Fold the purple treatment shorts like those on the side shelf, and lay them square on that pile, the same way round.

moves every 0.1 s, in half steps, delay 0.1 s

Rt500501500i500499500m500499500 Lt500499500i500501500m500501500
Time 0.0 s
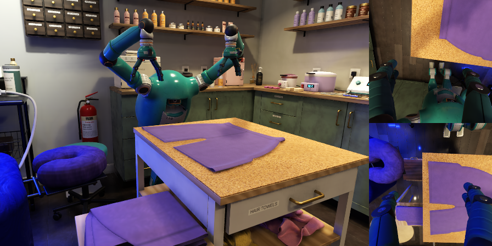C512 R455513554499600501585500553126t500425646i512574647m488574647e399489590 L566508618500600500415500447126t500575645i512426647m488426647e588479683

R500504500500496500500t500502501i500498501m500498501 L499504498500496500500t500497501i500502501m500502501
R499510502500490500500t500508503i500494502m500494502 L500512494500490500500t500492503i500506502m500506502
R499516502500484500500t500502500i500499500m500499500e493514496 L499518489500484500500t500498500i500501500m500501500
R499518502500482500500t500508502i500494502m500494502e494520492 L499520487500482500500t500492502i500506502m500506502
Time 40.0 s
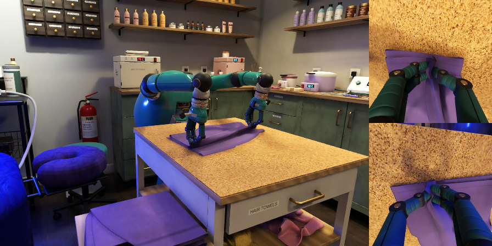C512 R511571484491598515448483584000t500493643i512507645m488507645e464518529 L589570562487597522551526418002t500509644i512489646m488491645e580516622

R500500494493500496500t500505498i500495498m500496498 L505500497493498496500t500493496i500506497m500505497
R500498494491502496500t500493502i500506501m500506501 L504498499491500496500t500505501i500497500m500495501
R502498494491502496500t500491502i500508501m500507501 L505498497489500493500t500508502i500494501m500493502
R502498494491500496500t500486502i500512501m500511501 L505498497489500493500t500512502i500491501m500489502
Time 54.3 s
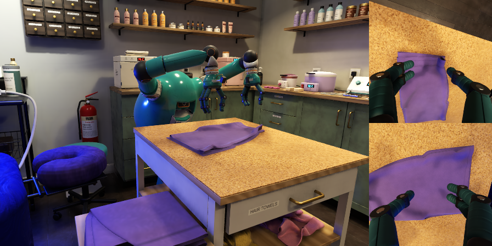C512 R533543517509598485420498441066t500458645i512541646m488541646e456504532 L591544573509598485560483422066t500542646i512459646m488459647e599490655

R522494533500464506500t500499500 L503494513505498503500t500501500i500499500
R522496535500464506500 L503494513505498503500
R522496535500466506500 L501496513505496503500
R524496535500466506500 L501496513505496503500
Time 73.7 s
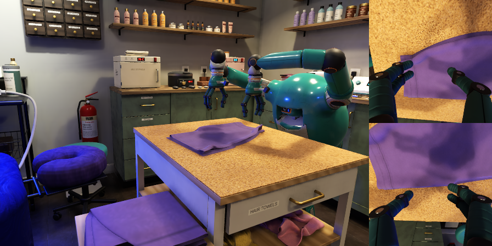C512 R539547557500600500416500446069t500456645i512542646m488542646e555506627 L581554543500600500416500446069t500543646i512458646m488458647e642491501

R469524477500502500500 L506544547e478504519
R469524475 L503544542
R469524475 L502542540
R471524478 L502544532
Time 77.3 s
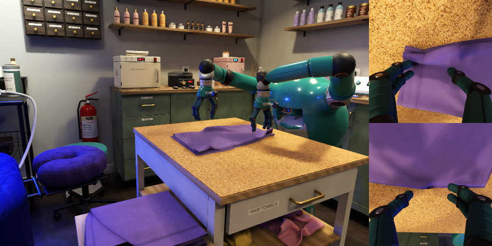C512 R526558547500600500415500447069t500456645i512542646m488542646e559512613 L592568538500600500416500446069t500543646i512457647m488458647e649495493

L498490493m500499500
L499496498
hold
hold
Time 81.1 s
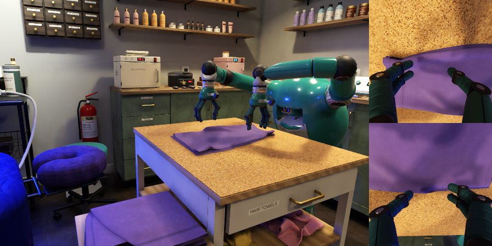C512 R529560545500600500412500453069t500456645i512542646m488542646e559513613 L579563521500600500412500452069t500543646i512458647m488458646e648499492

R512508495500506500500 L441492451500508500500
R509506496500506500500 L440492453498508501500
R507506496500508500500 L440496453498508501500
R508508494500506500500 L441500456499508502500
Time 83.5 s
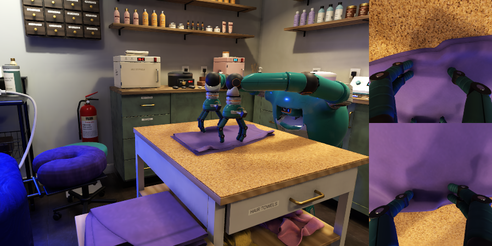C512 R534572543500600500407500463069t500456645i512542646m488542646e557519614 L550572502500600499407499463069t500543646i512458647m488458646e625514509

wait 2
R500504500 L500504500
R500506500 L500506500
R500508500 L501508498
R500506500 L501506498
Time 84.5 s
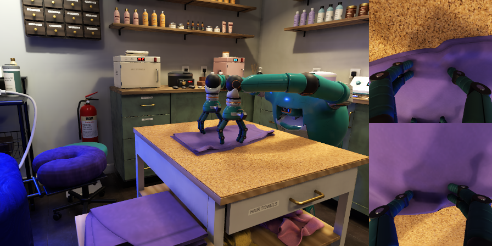C512 R534574543500600500407500463069t500456645i512542646m488542646e557520614 L550574502500600499407500463069t500543646i512458647m488458646e625515508

R500500500 L500500500i500499500
Lm500499501
hold
Ri500501500
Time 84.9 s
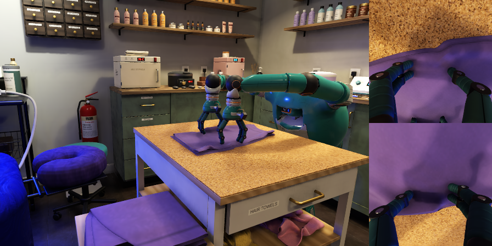C512 R534574543500600500407500463069t500456645i512543646m488543647e557520614 L550574502500600500407500463069t500544646i512458647m488458647e625515508

Rm500500501 Lm500499500
hold
Rt500500501
R498504499 L500504500
R498506499i500500501m500501500 L500506500
R500508500m500501500 L498506499
L498508499m500498500
Li500498500
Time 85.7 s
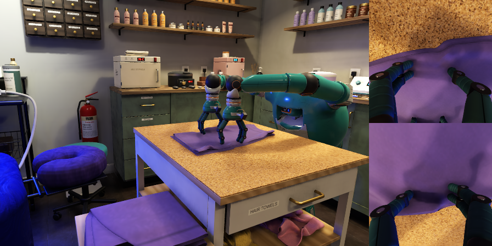C512 R534575543500600500407500463069t500456646i512543647m488543647e557520614 L550574502500600500407500463069t500544646i512458647m488458647e625515508

L500508500
R498510499t500500499 Lm500498500
Lt500501500i500498500
L498510499
R500508500t500501500m500500499 Lt500499500i500500499m500499500
Rt500506500i500496499m500496499 Lt500495500i500504500m500504500
Rt500510499i500492499m500492499 Lt500490499i500507500m500507500
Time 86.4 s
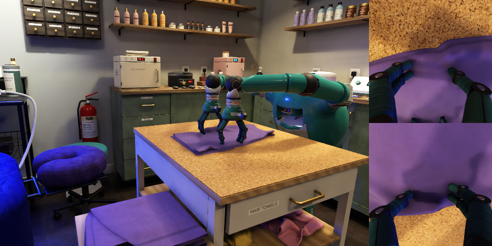C512 R534575543500600500407500463069t500456645i512543647m488542646e557520615 L550574502500600500407500463069t500544646i512458646m488458646e625515508

R498510499t500512499i500491499m500491500 Lt500488499i500509500m500509500
Rt500512499i500490500m500490500 Lt500487498i500511499m500512499
Ri500492500 Li500509500
Rt500505500i500495500 Lt500496499m500507500
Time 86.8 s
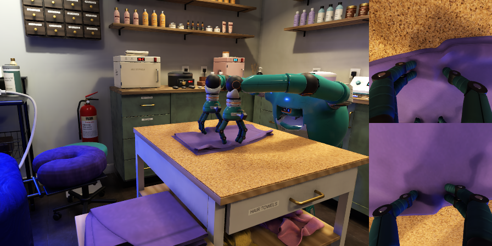C512 R534575543500600499407500463049t500468644i512534646m488534646e557520614 L551575502500600500407500463046t500530644i512467645m488467645e625515508

R500510500t500501500i500498500m500498500 Lt500501501i500502501m500502501
Rt500496501i500502501m500502501 Lt500506501i500498501m500497501
Rt500494501i500503501m500504501 Lt500508501i500495501m500495501
Rt500493501i500503500 L499510498t500507501
Rt500494501i500503500m500504500 Lt500506501i500495501m500495501
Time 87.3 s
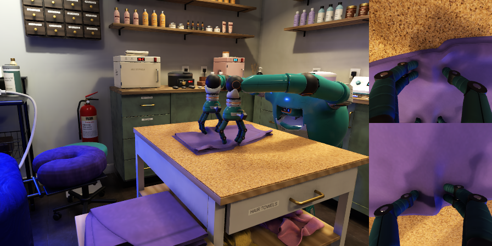C512 R534575543500600499407500463051t500466645i512534647m488534646e557520614 L550574502500600500407500463051t500535645i512467646m488467646e625515508

Rt500495500i500504500 Li500495501m500495501
Rt500495501m500504501 Li500494501m500495501
Rt500499500i500500501m500501500 L498510499t500501500i500499501m500499501
Rt500505500i500496500m500497500 Lt500495499i500503500m500503500
Rt500510498i500492499m500493499 Lt500490499i500507500m500507500
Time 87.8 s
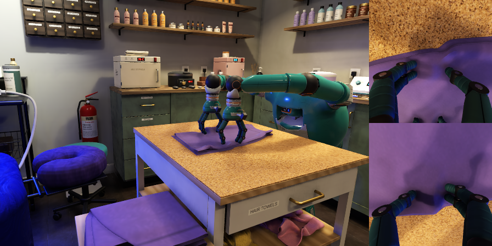C512 R534575543500600500407500463056t500463645i512536646m488536646e557520614 L550574502500600500407500463056t500538646i512465646m488465646e625515508

R500508500t500514498i500490499m500490499 Lt500487498i500510499m500509499
Rt500515497i500488498m500488498 Lt500487497i500512498m500511498
R498510499i500490499m500490499 Lt500490498m500510499
Rt500506500 L499508498t500495500i500506500
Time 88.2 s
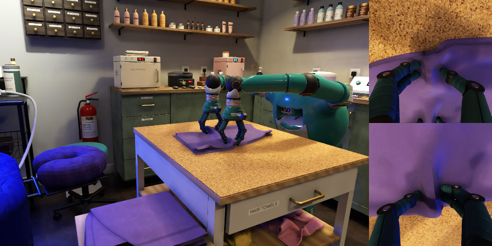C512 R534575543500600500407500463030t500478643i512526645m488525645e557521614 L551575502500600500407500463032t500524643i512476645m488475645e625515508

Rt500502501m500497501 Lt500499501m500503501
Rt500500501i500498501 Lt500501501i500501501m500501501
R500510500t500498501i500500501m500501501 Lt500502501i500499501m500499501
Rt500494501i500503501m500503501 L498510499t500504501i500497501m500497501
Rt500493502i500504501m500505501 Lt500505501i500495501m500495501
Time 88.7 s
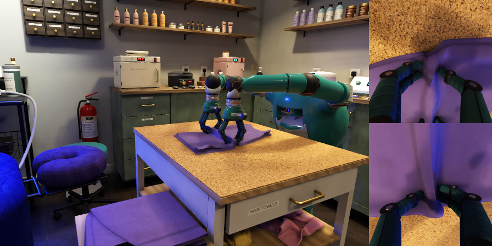C512 R534575543500600499407500463028t500479644i512524645m488523645e557521614 L551575502500600500407500463030t500524644i512477645m488477645e625515508

Rt500492502i500504501 Lt500505501
Rt500493502i500505501m500505501 Lt500504501i500494501m500495501
Rt500497501i500502501m500502501 Lt500501501i500498501m500498501
R500510500t500499501 Lt500497500i500502501m500501501
Rt500503500i500498500m500498500 Lt500492498i500506499m500505499
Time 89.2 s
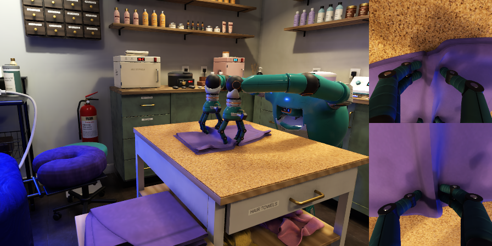C512 R534575543500600499407500463034t500474644i512526646m488525646e557521614 L550575502500600499407499463036t500527645i512475646m488475645e625515508

Rt500506499i500495500m500495500 L499510498t500489497i500508499m500507499
Rt500510497i500491498m500492498 Lt500488497i500509498m500509498
Rt500514495i500488497m500489497 Lt500490498i500508499m500508499
Rt500514495i500488497m500488497 Lt500491498i500509499m500509499
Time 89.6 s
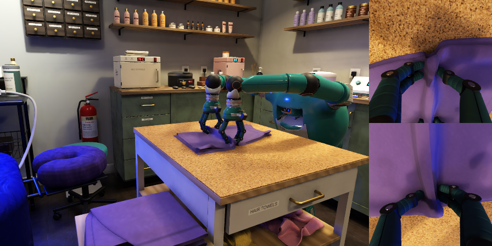C512 R534575543500600500407500463022t500481643i512521645m488521645e557521614 L551575502500600500407500463019t500517643i512481645m488481644e625515508

Rt500510497i500491498 L498508499i500507499
Rt500505500i500495500m500495500 L498510499t500498500i500505500m500503500
R498508499t500501502i500498501m500498501 Lt500501501i500502500m500501501
R498510499t500499502i500499501m500499501 Lt500502502i500501501m500500501
Rt500498502i500500501m500500501 Lt500503502i500500501m500499501
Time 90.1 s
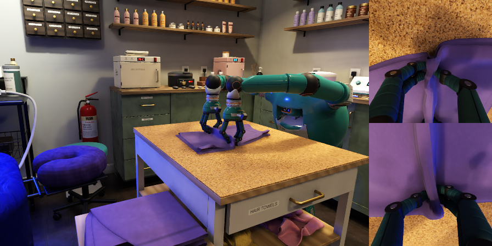C512 R534575543500600499407500463010t500488643i512514645m488514645e557521614 L551575502500600499407499463012t500514643i512485645m488486645e625515508

hold
Rt500497501i500501501m500502501 Lt500503501i500499501m500498501
Rt500496502i500503502m500503502 Lt500503501i500498501m500497501
R500510500t500494503 L498510499t500500501i500500501m500499501
Rt500493503i500503502m500503502 Lt500496499i500502499m500502500
Rt500493503i500503502m500503502 Li500503499
Rt500496501i500502501 Lt500494498i500505499m500504499
R498512501t500503500i500498500m500498500 Lt500489496i500508498m500508498
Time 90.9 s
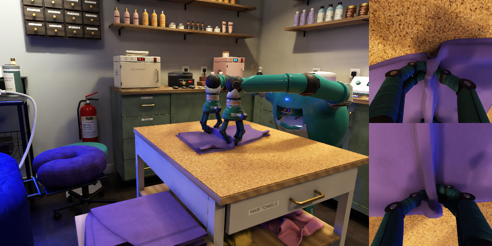C512 R534575543500600499407500463014t500484645i512515646m488515646e557520614 L551575502500600499407499463011t500514644i512486645m488486645e625515508

R498510501t500509497i500494498m500494498 Lt500488495i500509497m500509497
Rt500511496i500492497m500493497 Lt500490496m500508498
R498510499t500512495i500490497m500491497 Lt500489495i500510497m500510497
Rt500513494i500489496m500489496 Lt500487494i500511496m500511496
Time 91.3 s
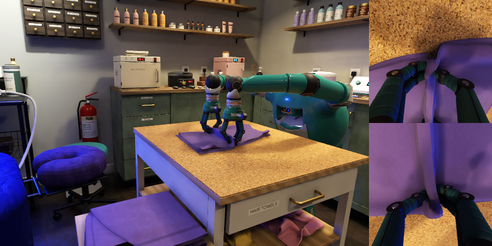C512 R534575543500600500407500463007t500489643i512513645m488513645e557521614 L551575502500600499407499463005t500510643i512488644m488489644e625515508

Rt500515493i500487495m500487495 Lt500485493i500513496m500512496
R500510500t500517491i500485494m500486494 Lt500484492i500513495m500513495
Rt500518491 Lt500484492
Rm500486494 Lt500483492i500514495m500513495
hold
R498512499 L499512498m500514495
Lt500483491i500514494
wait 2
R498502499 L498504499
R500494500 L498494499
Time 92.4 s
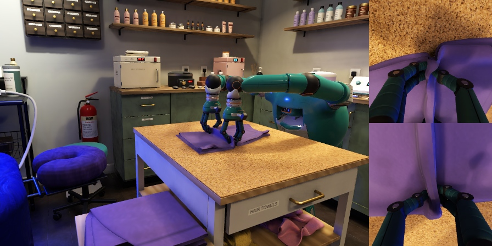C512 R534575543500600500407500463005t500490643i512512645m488512645e557520614 L551575502500600499407499463004t500510643i512489645m488489645e625515508

R500486500i500485494 L498484499m500514494
R499476502 L498476499
R500468500 L500470500i500515494
R500466500m500485494 L500466500
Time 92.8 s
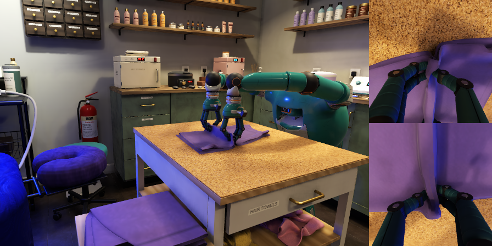C512 R534570543500600500407500463004t500490643i512511645m488512645e557518614 L550570502500600500407500463003t500510643i512489645m488490645e625513509

R500466500 L501466498t500482491
R500464500t500518491 L500466500
R500464500 L500464500
R502464501 L500464500501500498500m500514494
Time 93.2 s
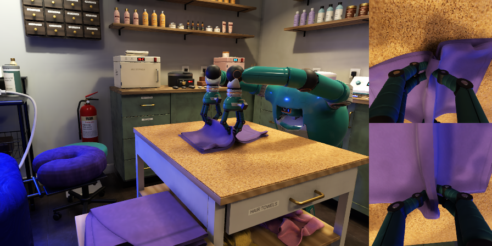C512 R534563543500600500407500463004t500490644i512511645m488511645e559514613 L550562502500600500407500463003t500510644i512489645m488490645e625510511

R500466500500498500500 L500466500
R500468500 L500468500
R500470500 L500470500500498500500
R500470500 L500472500
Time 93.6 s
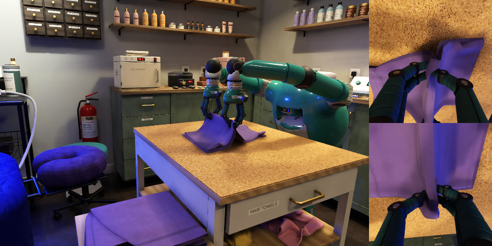C512 R534555543500600500407500462004t500490644i512511645m488511645e560511612 L550555502500600500407500463003t500510644i512489645m488490645e623507514

R499476502 L500476500
R500480500 L500480500
R500488500 L500490500
hold
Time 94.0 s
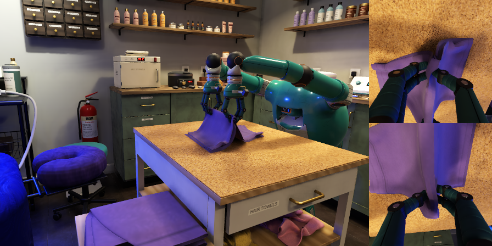C512 R534551543500600500407500462004t500490644i512511645m488511645e561509611 L550551502500600500407500462003t500510644i512489645m488490645e622506517

hold
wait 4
R502488501 L504488501
R503478503500498500500 L505476503499498502500
R503468503 L507468506
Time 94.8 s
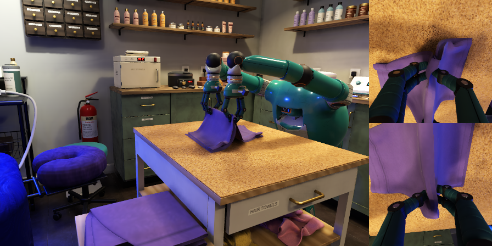C512 R534550543500600500407500462004t500490644i512511645m488511645e562508611 L551550502500600500407500462003t500510644i512489645m488490645e623505516

R503466505499498502500 L507466506499498502500
R505462505499496502500 L507462506499498502500
R505460505 L509458506499498502500
R505454505499498502500 L511454507499496502500
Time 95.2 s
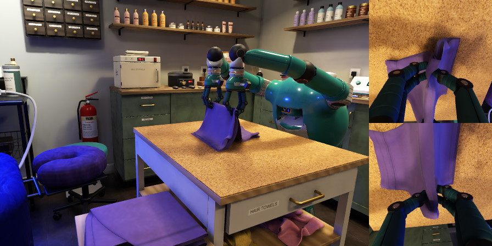C512 R535543544499600500408499460004t500490644i512511645m488511645e563505611 L552543503499600499408499461003t500510644i512489645m488490645e624502516

R505454505499496504500 L511454507499496502500
R504452507 L510452509499496502500
R508452510499496502500 L513454512499496502500
R515456514499494504500 L520456518499496504500
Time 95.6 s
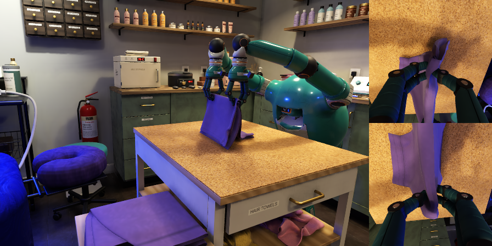C512 R535532546498600499409497459004t500490644i512511645m488511645e566498611 L554532505497600499409497458003t500510644i512489645m488490645e627495517

R522462518499494504500 L529460522497494503500
R523464521499494504500i500485493 L533464525497494503500
R523462521497494503500 L533464525499494504500
R523464521497494503500 L531464523499494504500
